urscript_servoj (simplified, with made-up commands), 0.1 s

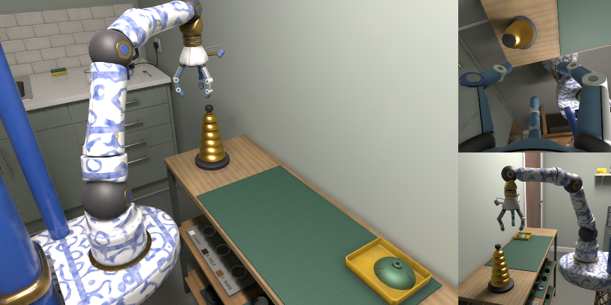R joints -52 22 -30 68 10 93 163, 461 246 327, 0 0 -100, -75 -66 0, 83, tips 0 -50 147, 43 25 147, -43 25 146. Torso joints 517. Base. Camera -52 -680 706, 49 71 -51, 81 -58 -3
servoj([-0.9010, 0.3790, -0.5199, 1.1912, 0.1819, 1.6163, 2.8403])
rq_move(105)
set_thumb([0.000, -0.050, 0.147])
set_index([0.043, 0.025, 0.147])
set_middle([-0.043, 0.025, 0.146])
set_torso([0.517])
set_base([0.000, 0.000, 0.0000])

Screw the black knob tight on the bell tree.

halt
